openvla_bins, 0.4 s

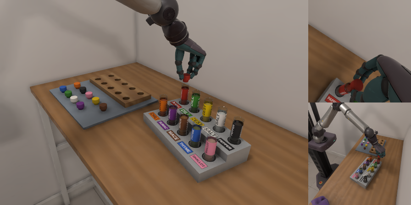R 107 -93 738, -2 88 48, 83 -25 50, 19, tips 15 28 124, 24 62 126, 6 63 125, -10 43 55, -22 42 51. Base. Camera 435, 2 -88 -48

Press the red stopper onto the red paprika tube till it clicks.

129 133 131 128 128 128 12 128 128 128 128 128 128 128 128 128 128 128 128 128 128 128 128 128 128
